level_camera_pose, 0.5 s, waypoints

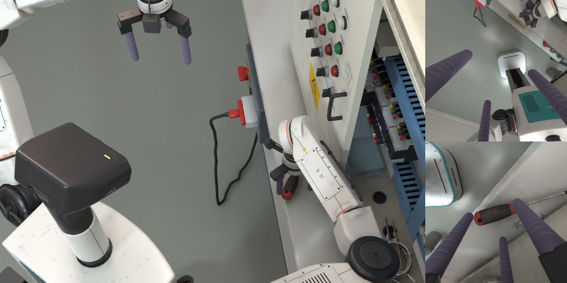R 125 1514 830, 0 100 1, -11 -1 99, 84. L -173 992 889, 0 100 0, 79 0 -62, 116. Camera 1557, -6 84 54, 100 7 0
R531878457500600501489499599084 L457748472500600500579500438116

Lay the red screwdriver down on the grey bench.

R511861455500600500490500599084
